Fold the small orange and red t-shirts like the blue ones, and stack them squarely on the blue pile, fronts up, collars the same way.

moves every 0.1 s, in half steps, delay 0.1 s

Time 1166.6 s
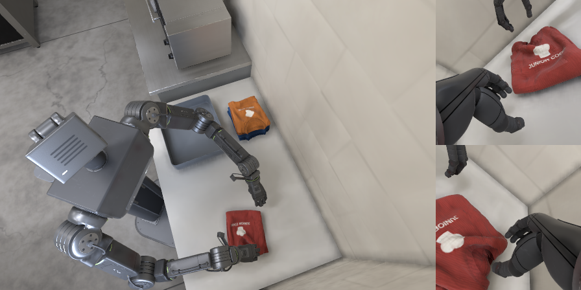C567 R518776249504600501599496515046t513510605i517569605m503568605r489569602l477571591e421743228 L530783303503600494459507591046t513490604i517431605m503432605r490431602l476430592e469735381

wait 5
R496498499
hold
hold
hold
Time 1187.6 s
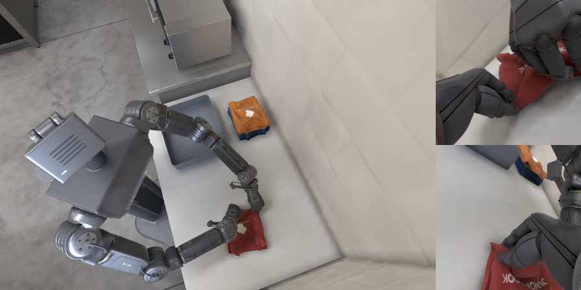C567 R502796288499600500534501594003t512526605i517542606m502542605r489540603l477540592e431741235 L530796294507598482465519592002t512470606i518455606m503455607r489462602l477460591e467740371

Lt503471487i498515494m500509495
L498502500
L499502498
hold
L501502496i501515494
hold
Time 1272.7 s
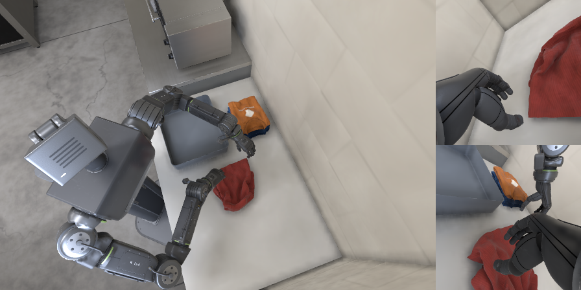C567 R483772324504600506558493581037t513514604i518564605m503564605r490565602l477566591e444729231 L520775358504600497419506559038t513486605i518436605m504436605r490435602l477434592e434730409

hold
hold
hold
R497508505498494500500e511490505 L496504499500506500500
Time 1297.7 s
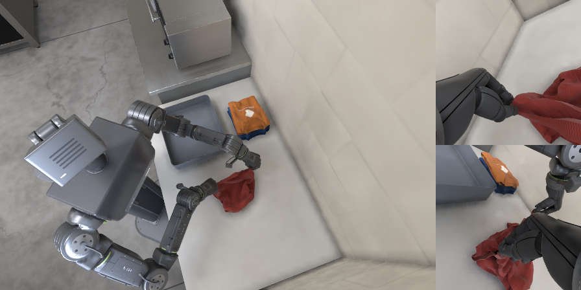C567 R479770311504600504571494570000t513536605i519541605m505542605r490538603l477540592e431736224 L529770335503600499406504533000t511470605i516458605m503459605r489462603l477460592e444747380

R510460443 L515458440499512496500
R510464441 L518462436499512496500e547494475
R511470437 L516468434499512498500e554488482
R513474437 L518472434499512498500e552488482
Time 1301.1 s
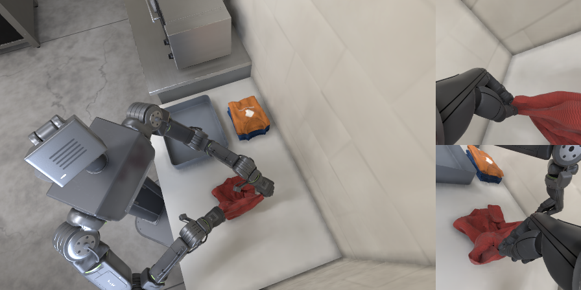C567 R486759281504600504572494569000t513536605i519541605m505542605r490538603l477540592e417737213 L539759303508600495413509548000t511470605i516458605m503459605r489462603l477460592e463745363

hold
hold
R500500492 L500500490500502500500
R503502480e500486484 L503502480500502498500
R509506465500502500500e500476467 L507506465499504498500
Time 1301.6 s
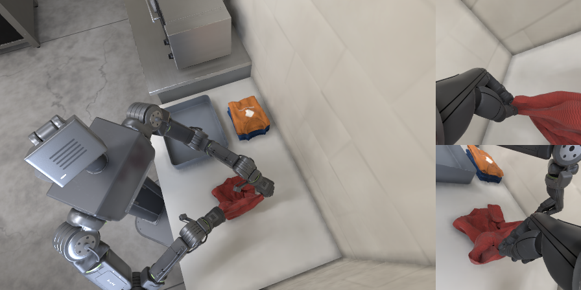C567 R486759281504600504572494569000t513536605i519541605m505542605r490538603l477540592e416738214 L539759303508600495413509548000t511470605i516458605m503459605r489462603l477460592e463745363

R511510453500504500500e497472462 L510508451499506496500
R513514446 L512512443499508496500
R514516442500506500500 L513516439497508495500
R514518442 L512518441497508495500
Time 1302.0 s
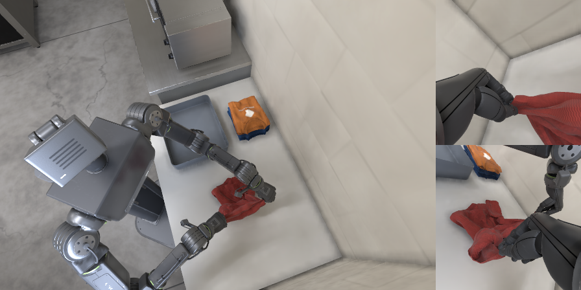C567 R488761274504600504573495568000t513536605i519541605m505542605r490538603l477540592e415735209 L540761296509599495414511551000t511470605i516458605m503459605r489462603l477460592e465745359

R514520442498506500500 L512520441497508495500e519490472
R514524444 L512522443497508495500e528484480
R513526446498506500500 L513526446497508495500e527484482
R513530446500506500500 L513530448e527484482
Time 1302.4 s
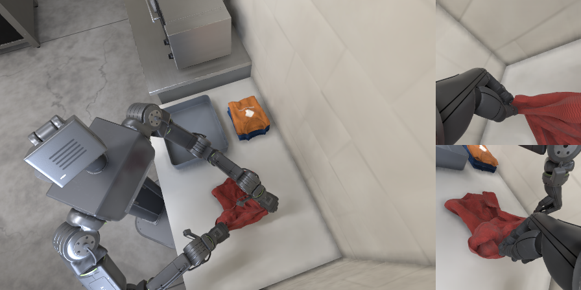C567 R491764265504600503574495567000t513536605i519541605m505542605r490538603l477540592e413732205 L543764287511599493417513554000t511470605i516458605m503459605r489462603l477460592e467743354

R513532448500506500500 L510532449497506497500e527484482
R510536449500506500500 L510536451e524484479
R510538451500506500500 L509538453497504497500e524484479
R509542453500506500500 L509540455497504497500e522482477
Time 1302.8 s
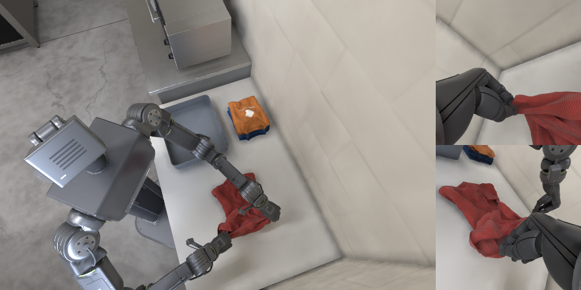C567 R493769257504600503576495564000t513536605i519541605m505542605r490538603l477540592e410731203 L545769279512599492419515557000t511470605i516458605m503459605r489462603l477460592e471741351

R511542455500508500500 L509540455497504495500e519484472
R511542455 L509542457
R509544455498508500500 L509544457499504496500
R509544457 L509544457
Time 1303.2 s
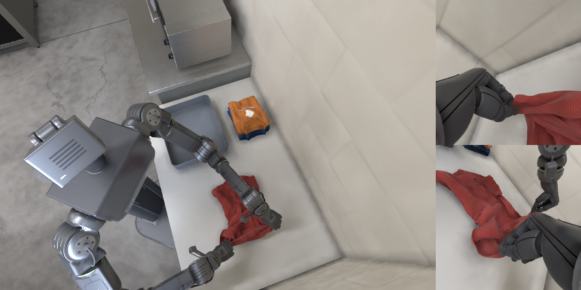C567 R495776250504600504579495562000t513536605i519541605m505542605r490538603l477540592e409731202 L547775271514599490420517558000t511470605i516458605m503459605r489462603l477460592e474739347

R508546459498506500500 L508544459497502495500
R508546461498506500500 L508544459
R507546463500508500500 L507544463497500497500
R506540468 L506540468497500497500
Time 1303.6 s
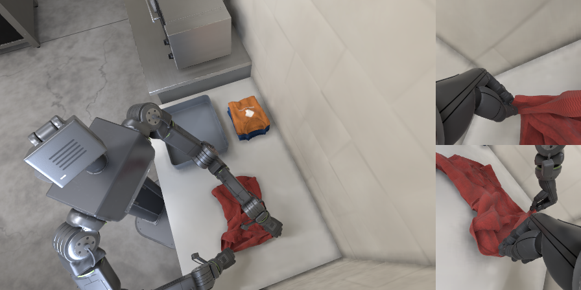C567 R496783243504600503581495559000t513536605i519541605m505542605r490538603l477540592e408731202 L548783264515598489421519559000t511470605i516458605m503459605r489462603l477460592e475737340

R504532474 L504532474
L502520484
R499510494498502500500 L501508494499500498500
L498502500
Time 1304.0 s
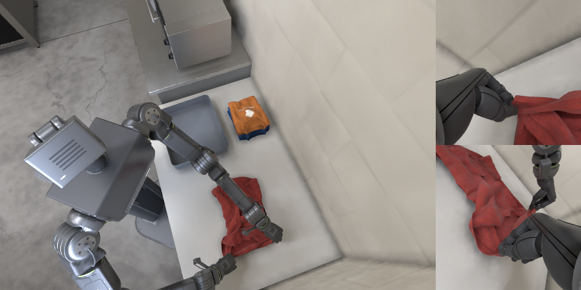C567 R497789238504600503582495557000t513536605i519541605m505542605r490538603l477540592e408732203 L550789259516598488422520559000t511470605i516458605m503459605r489462603l477460592e475735333

hold
hold
hold
hold
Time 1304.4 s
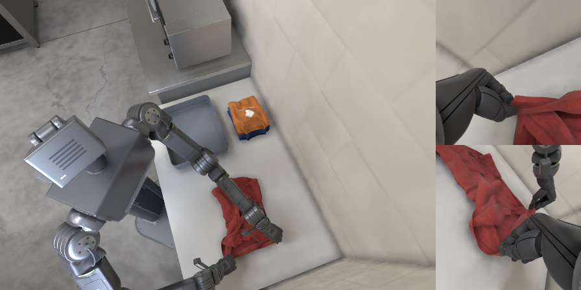C567 R497789238504600502582495556000t513536605i519541605m505542605r490538603l477540592e408732203 L550789259517598487422521559000t511470605i516458605m503459605r489462603l477460592e475735333

hold
R501496504 L499498504
hold
hold
R499498504 L499498504
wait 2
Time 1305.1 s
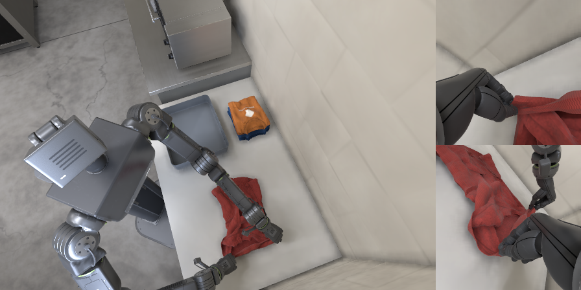C567 R498789238504600502583495556000t513536605i519541605m505542605r490538603l477540592e408732203 L550789259517598487422521559000t511470605i516458605m503459605r489462603l477460592e475735333

Rt502521490i498490495m499495497r499502500l499502500 Lt504478491i500512495m501503498r500498500l500498501
Rt500504497i499502500m499506500r499508500l497510502 Lt502493497i501498500m500493500r500492500l498490502
Rt499485500i499516501m499516500r499520501l499523501 Lt502509500i502484501m500483501r498479501l499482501
Rt500474501i497521501m500520500r500523500l501523500 Lt502516500i502480500m500481500r499477500l500477499
Ri499517500m500516500 Lt501519501i501480499m500484500r501484499l502484499
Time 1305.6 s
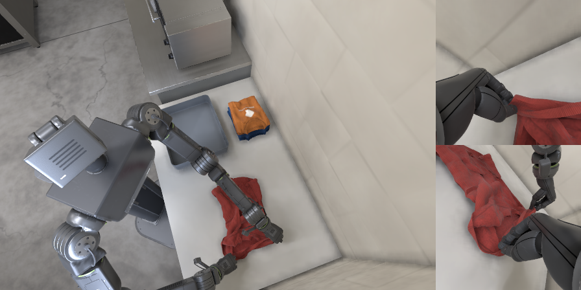C567 R498789238504600502582495556000t512537603i520545606m503548605r488547603l474550594e408732203 L550789259517598487422521559004t512469604i517453606m503451605r489453603l475450593e475735333

Ri499511499m500509500r501509499 Lt500510500i500490499r501492499
Rl501502499 Ll501497499
Lm500499500
hold
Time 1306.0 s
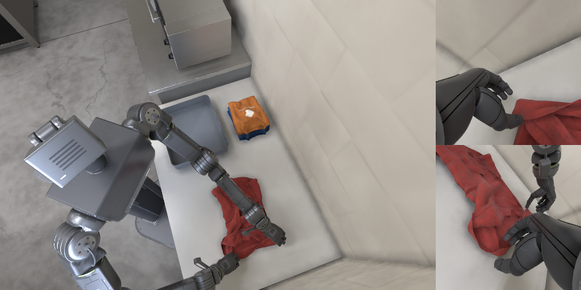C567 R498789238504600502582495556035t512516604i518563605m503564605r489564602l477566592e408732203 L550789259517598487422521559037t513485605i517435605m503436605r489436602l477435592e475735333

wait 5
R498496501 L498494501
R500492500 L498492500
R500488498 L499488498
R501484496 L501484496
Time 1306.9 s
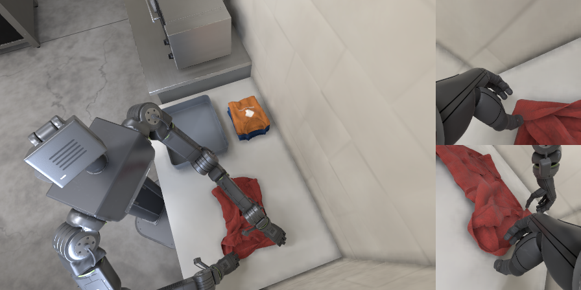C567 R498789238504600502582495556037t512515604i518564605m503564605r489565602l477566592e408732203 L550789259517598488422521559038t513486604i517435605m503436605r489436602l477434591e475735333

R501480496 L501480496
R499474496 L500474498
R499468498 L498468500
R498462500 L498462501
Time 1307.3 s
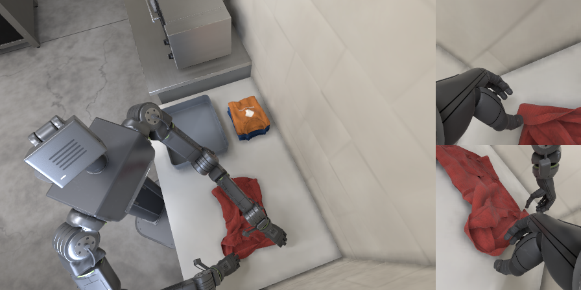C567 R498786237504600502583495556037t512515604i518564605m503564605r489565602l477566592e408731202 L550786258517598488422521559038t513486604i517435605m503436605r489436602l477434591e475735333

R500464502 L498464501
hold
L500486502
hold
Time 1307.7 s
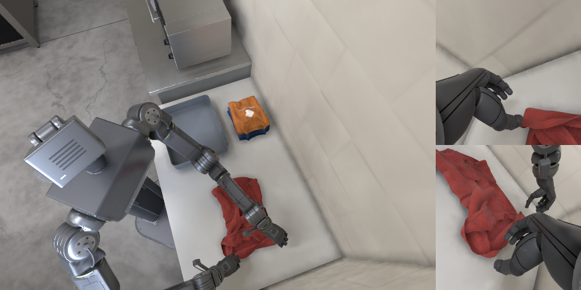C567 R498781237504600502582495556037t512515604i518564605m503564605r489565602l477566592e408729200 L550781258517598487422521559038t513486604i517435605m503436605r489436602l477434591e476735334

hold
R498498501
hold
R498494508 L496494509
R498488518500498500500 L492488523501500502500
R496478534500496500500 L487478544
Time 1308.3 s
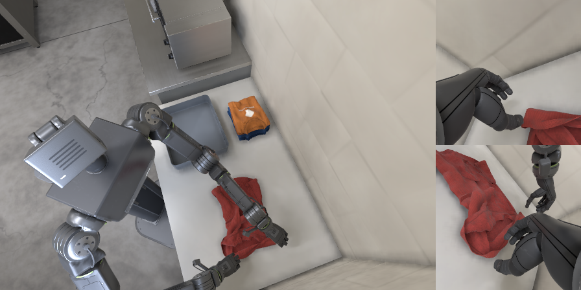C567 R498780237504600502582495556037t512515604i518564605m503564605r489565602l477566592e408729200 L550780258517598487422521559038t513486604i517435605m503436605r489436602l477434591e476735334

R494468550500492500500 L482468566503498505500
R493462564500492500500 L478460581503498505500e498516582
R493460572500490500500 L476460591504498507500e501510589
R494464577500490500500 L474466597504498507500e500506593
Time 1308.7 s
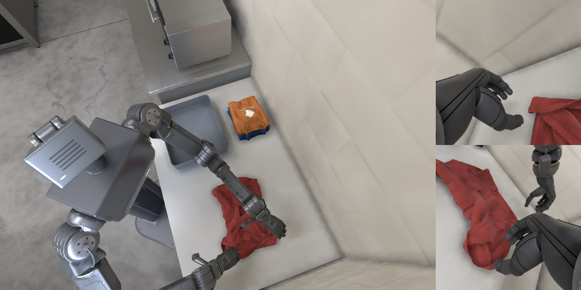C567 R497776244504600503580495559037t512515604i518564605m503564605r489565602l477566592e409730201 L548775268515598489421519558038t513486604i517435605m503436605r489436602l477434591e475738343

R493472579500490500500 L474474599504498507500
R492480583500490498500 L473484602504498507500
R490484584502490499500 L473490602505498505500
R489488586502490499500 L474496605505496505500
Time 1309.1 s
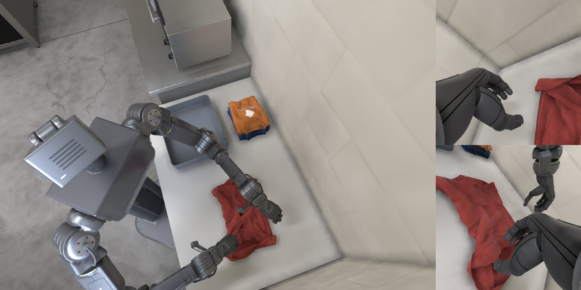C567 R497772256504600503577495563037t512515604i518564605m503564605r489565602l477566592e412731204 L544772283512599491420515558038t513486604i517435605m503436605r489436602l477434591e474739357

R487490585502492500500 L474500605
R487492587500492500500 L474500605503496505500
R487492587500492500500 L475500603503496505500
R489494588500492498500 L477500603503496505500
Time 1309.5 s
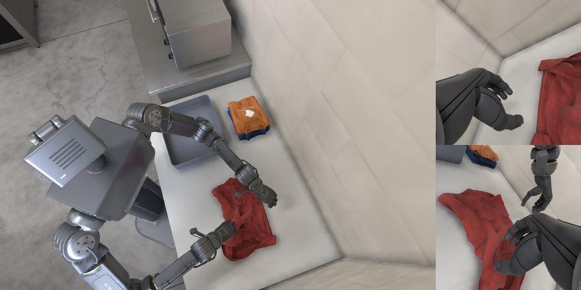C567 R495770270504600504574495567037t512515604i518564605m503564605r489565602l477566592e416735209 L540772299510599493418512556038t513486604i517435605m503436605r489436602l477434591e470739371

R487494587500492498500 L475502601503496505500
R487494587500492498500 L477502601503496503500
R486494589500490500500 L477504601503496503500
R486496589502490500500 L477504603503496503500
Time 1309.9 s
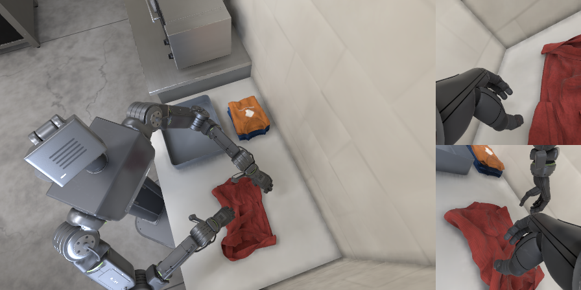C567 R493770285504600504571494571037t512515604i518564605m503564605r489565602l477566592e420738218 L536772317508600495417509554038t513486604i517435605m503436605r489436602l477434591e463736388

R486496591502492500500 L477504603503496505500
R484496591502492499500 L477506603503496505500
R483498593500492498500 L477506601503496505500
R485498585500492498500 L480506592501496502500
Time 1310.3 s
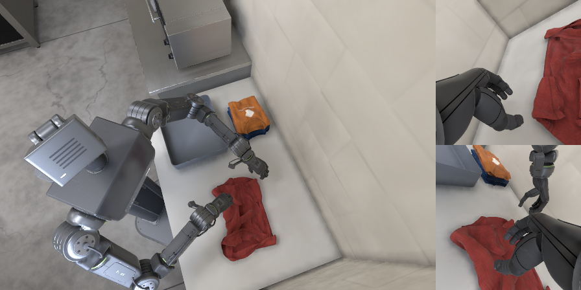C567 R492769298504600505568494573037t512515604i518564605m503564605r489565602l477566592e423740224 L533773331506600496415507553038t513486604i517435605m503436605r489436602l477434591e459731398

R487498571 L483506576501496502500
R490498549 L487504554
R493498527500498500500
hold
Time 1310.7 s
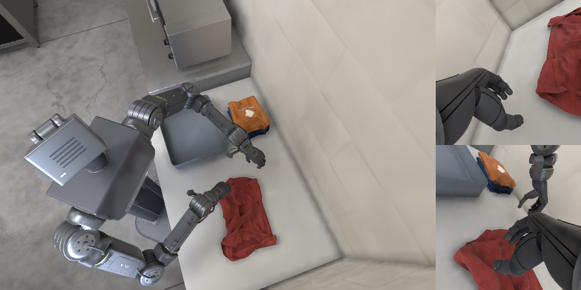C567 R490769309504600505566494575037t512515604i518564605m503564605r489565602l477566592e426742232 L531774343505600497414506551038t513486604i517435605m503436605r489436602l477434591e455725407

L497498503
hold
hold
hold
hold
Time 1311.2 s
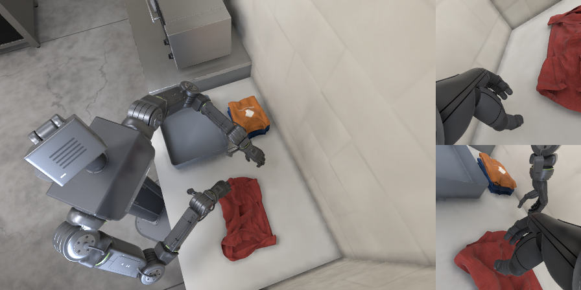C567 R490769309504600505565494576037t512515604i518564605m503564605r489565602l477566592e427742233 L530774344505600497414506551038t513486604i517435605m503436605r489436602l477434591e454724408

hold
R497498495 L497498495
hold
hold
R497500497
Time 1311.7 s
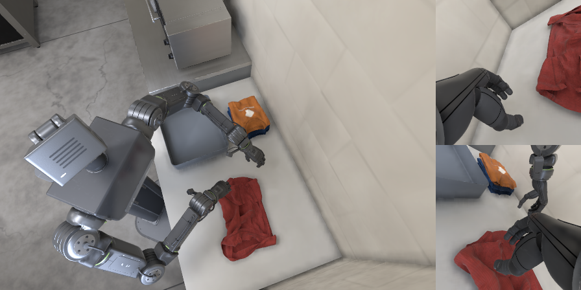C567 R490769309504600505565494576037t512515604i518564605m503564605r489565602l477566592e427742233 L530774344505600497414506551038t513486604i517435605m503436605r489436602l477434591e454724408

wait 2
R496494499 L496496499
R496484499e500486500 L496484499e502484500
R498466500e500468500 L496466499e502466500
R498448500e502450500 L498446500e504448501
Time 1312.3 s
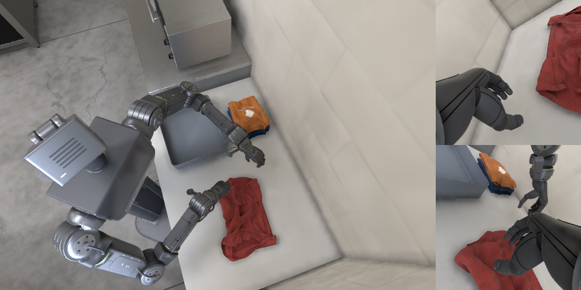C567 R490769309504600505565494576037t512515604i518564605m503564605r489565602l477566592e427742233 L530774344505600497414506551038t513486604i517435605m503436605r489436602l477434591e454724408

R498432500e504440499 L498432500e504438501
R496428499e504438499 L498430500e504436501
R498430500e502438499 L498432500e504438501
R498436500e500440500 L496436499e502440500
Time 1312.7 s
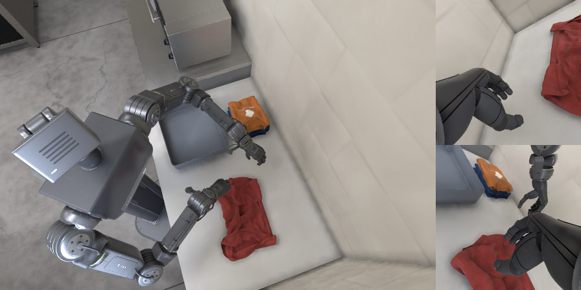C567 R490760309504600505565494576037t512515604i518564605m503564605r489565602l477566592e427734233 L530765344505600497414506551038t513486604i517435605m503436605r489436602l477434591e454715409

R498440500e500442500 L496438499e502442499
R497444497e498442500 L496442499e500444498
R497446497e498442500 L498444500e500444498
R497454497e496444499 L499452498e499448494
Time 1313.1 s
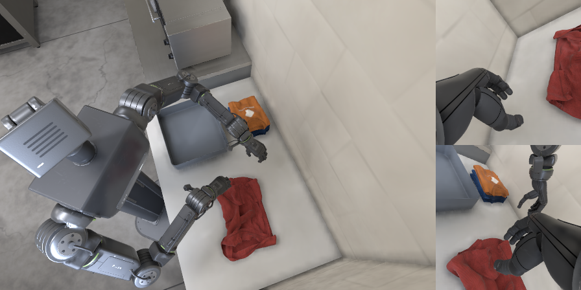C567 R490749309504600505565494576037t512515604i518564605m503564605r489565602l477566592e427722233 L530754344505600497414505551038t513486604i517435605m503436605r489436602l477434591e454703409

R498468500e496460501 Le501462496
R498484500e498476500
L496494499
hold
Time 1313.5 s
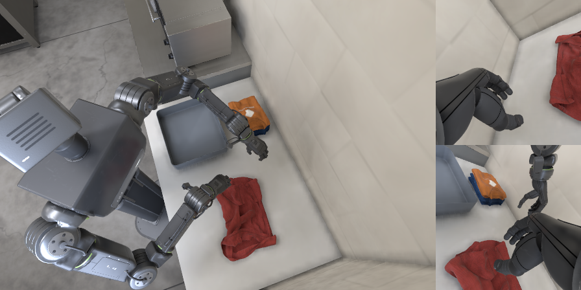C567 R490744309504600505565494576037t512515604i518564605m503564605r489565602l477566592e427718233 L530749344505600497414505551038t513486604i517435605m503436605r489436602l477434591e454699408

hold
hold
R497508503500502500500t500502500i500499500m500498500r500498500l500498500 L490504489500496500500t500498500i500501500m500502500r500502500l500502500
R498518510500506500500t500504500m500499500 L484514482502492500500t500496500m500501500
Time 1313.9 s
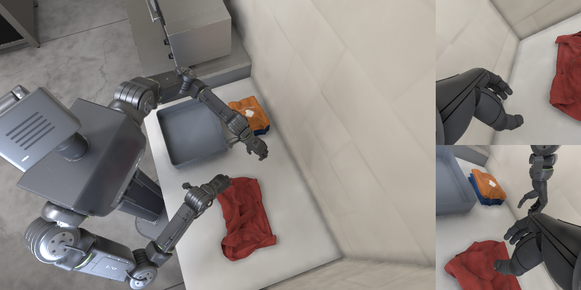C567 R490744309504600505565494576037t512515604i518564605m503564605r489565602l477566592e427717233 L530749344505600497414506551038t513486604i517435605m503436605r489436602l477434591e454699408

R498536516500510502500t501511499i500495500m500497500 L473530469501484502500t500489498i500505499m500503499
R499548520500514502500t500502500i500499500m500499500 L466542461501480502500t500498500i500501500m500501500
R499560522498516501500t500497500 L460554453501474504500t500502500i500501500
R498566524498518501500 L460558453501474502500
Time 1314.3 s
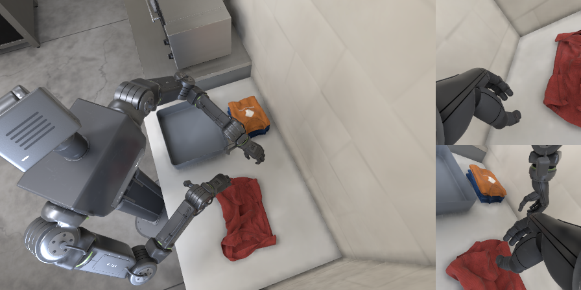C567 R490750312503600504569495572028t513521604i518561605m503562605r489563602l477564592e426719236 L527754340504600498410504544029t513480604i517438605m503438605r489438602l477436591e452704405

R498570524497520503500 L463564456501472502500
R499574522497520503500 L466566461501470502500
R500578518497520503500 L471572466503470505500
R501580515498520501500 L476574473503470505500
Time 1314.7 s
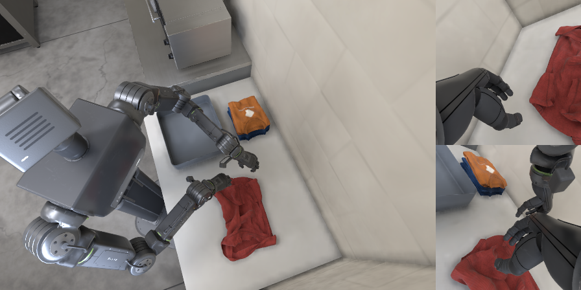C567 R490761315501600502576497565033t512517604i518562605m503562605r489563602l477564592e423721242 L521764333502600499405502530033t513483604i517438605m503438605r489438602l477436591e446714395

R498582508498518501500 L484578482503474503500
R499584506498514501500 L489580487501480502500
R498584501 L493582494
R498582501 L497580497500494500500
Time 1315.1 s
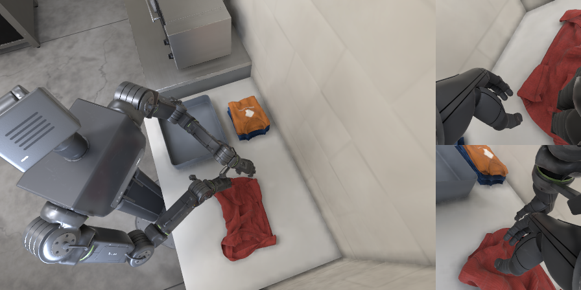C567 R490774317500600501582500557033t512516604i518562605m503562605r489563602l477564592e420723249 L519777330500600500401500517033t513483604i517438605m503438605r489438602l477436591e441720385

R498570500 L498570500
R496556499 L498556500
R498534500 L496534499
hold
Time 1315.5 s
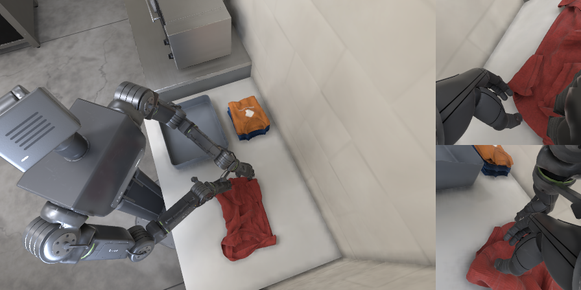C567 R490786317500600500582500557033t512516604i518562605m503562605r489563602l477564592e419724253 L519788330500600500401500515033t513483604i517438605m503438605r489438602l477436591e440723380

hold
hold
hold
R499504498 L499504498
R499510498 L499510498
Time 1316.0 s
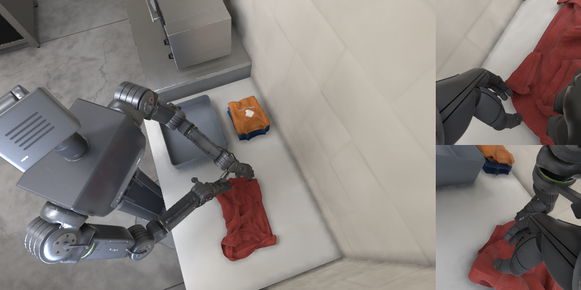C567 R490787317500600500583500557033t512516604i518562605m503562605r489563602l477564592e419724253 L519789330500600500401500515033t513483604i517438605m503438605r489438602l477436591e440723380

R497520497e508498502 L499520498
R496528499e512496501 L498528500
R496532499e516494502 L498532500
R498534500e517494504 L498534500
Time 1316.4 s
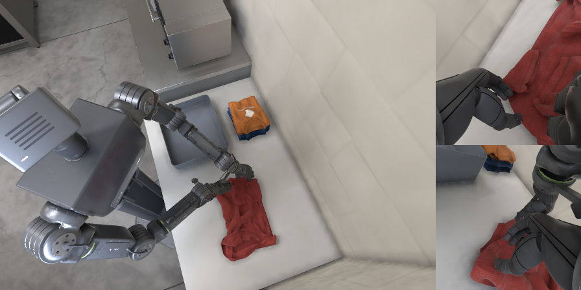C567 R490790317500600500583500556033t512516604i518562605m503562605r489563602l477564592e420723253 L519792330500600500401500515033t513483604i517438605m503438605r489438602l477436591e440723378

R498530500e517492504 L498530500
R498524500e516494502 L496524499
R498514500 L496514499
hold
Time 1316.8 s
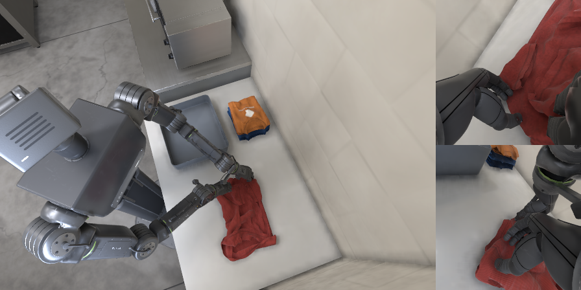C567 R490795317500600500583500556033t512516604i518562605m503562605r489563602l477564592e423722254 L519797330500600500401500515033t513483604i517438605m503438605r489438602l477436591e441724376

hold
hold
Rt500502500i500498500m500497500r500497500l500497500 Lt500498500i500502500m500502500r500503500l500503500
Rt500504500i500496500m500495500r500495500l500495500 Lt500496500i500504500m500505500r500505500l500506500
Rm500495500r500495500 Lr500505500
